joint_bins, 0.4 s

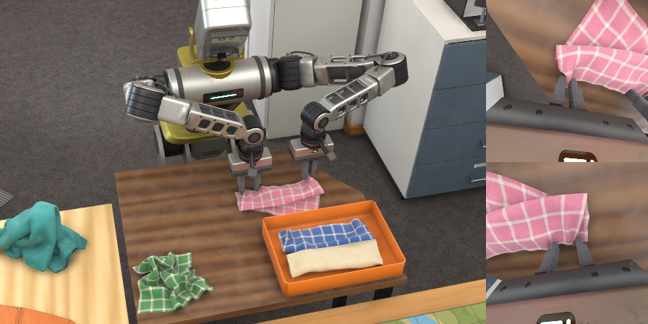R joints 124 7 -114 111 -62 63 -91, 320 19 818, 0 0 -100, 1 -100 0, 32. L joints 119 55 -109 130 -74 83 -109, 327 189 834, -1 -1 -100, -1 -100 1, 9. Torso joints 233. Base. Camera 1632 -407 2164, -71 22 -67, 28 96 2

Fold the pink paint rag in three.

126 128 127 127 128 128 127 75 128 128 128 128 128 128 128 18 128 128 128 128
